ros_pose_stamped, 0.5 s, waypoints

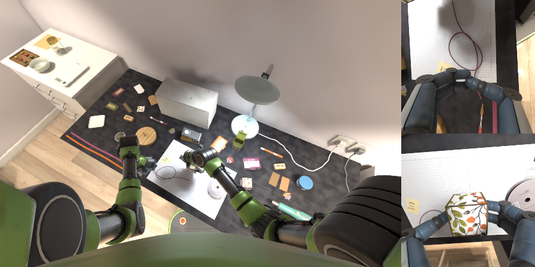R 393 40 86, 0 0 -100, -47 -89 0, 50, tips 0 -34 133, 12 34 134, -12 34 134. L 387 260 60, 3 -44 -90, -76 57 -30, 0, tips 0 4 129, 12 -4 131, -12 -4 131. Base. Head 0 62. Camera 97 1 1015, 47 0 -88, 0 -100 0
right_pose: {position: {x: 0.3934, y: 0.0405, z: 0.0864}, orientation: {x: -0.971, y: 0.240, z: 0.001, w: 0.001}}
right_gripper: {position: 0.0501}
right_thumb: {thumb_x: 0.0000, thumb_y: -0.0335, thumb_z: 0.1329}
right_index: {index_x: 0.0115, index_y: 0.0337, index_z: 0.1340}
right_middle: {middle_x: -0.0115, middle_y: 0.0337, middle_z: 0.1340}
left_pose: {position: {x: 0.3866, y: 0.2601, z: 0.0603}, orientation: {x: 0.414, y: -0.882, z: 0.210, w: 0.080}}
left_gripper: {position: 0.0000}
left_thumb: {thumb_x: 0.0000, thumb_y: 0.0042, thumb_z: 0.1287}
left_index: {index_x: 0.0115, index_y: -0.0043, index_z: 0.1308}
left_middle: {middle_x: -0.0115, middle_y: -0.0040, middle_z: 0.1309}
base: {forward: 0.0000, left: 0.0000, turn_left: 0.000}
head: {pan: -0.001, tilt: 1.081}

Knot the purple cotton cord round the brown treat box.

right_pose: {position: {x: 0.4147, y: 0.1549, z: 0.0804}, orientation: {x: -0.976, y: 0.218, z: 0.002, w: -0.002}}
right_gripper: {position: 0.0353}
right_thumb: {thumb_x: 0.0000, thumb_y: -0.0306, thumb_z: 0.1321}
right_index: {index_x: 0.0115, index_y: 0.0305, index_z: 0.1335}
right_middle: {middle_x: -0.0115, middle_y: 0.0304, middle_z: 0.1334}
left_pose: {position: {x: 0.4008, y: 0.3135, z: 0.0671}, orientation: {x: 0.548, y: -0.830, z: 0.091, w: 0.054}}
left_gripper: {position: 0.0130}
left_thumb: {thumb_x: 0.0000, thumb_y: 0.0155, thumb_z: 0.1298}
left_index: {index_x: 0.0115, index_y: -0.0145, index_z: 0.1309}
left_middle: {middle_x: -0.0115, middle_y: -0.0143, middle_z: 0.1309}
base: {forward: 0.0000, left: -0.0001, turn_left: 0.000}
